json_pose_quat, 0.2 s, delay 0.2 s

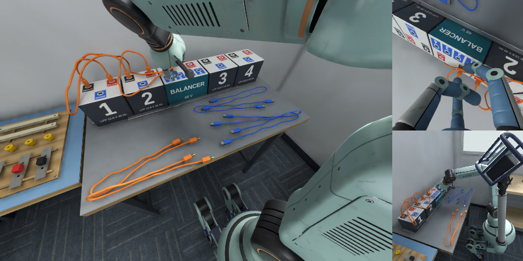R 515 62 218, 56 -34 -76, 30 93 -20, 30, tips 0 29 102, 18 10 146, -18 10 147. Base. Camera 87 180 448, 54 -24 -81, -41 -91 0
{"arm": {"position": [0.515, 0.062, 0.218], "rotation": [0.316, 0.109, 0.931, -0.147], "gripper": 0.030, "thumb": [0.000, 0.029, 0.102], "index": [0.018, 0.010, 0.146], "middle": [-0.018, 0.010, 0.147]}, "base": [0.000, 0.000, 0.000]}

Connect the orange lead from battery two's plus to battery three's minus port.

{"arm": {"position": [0.523, 0.108, 0.216], "rotation": [0.244, -0.082, 0.944, -0.206], "middle": [-0.019, 0.010, 0.146]}}
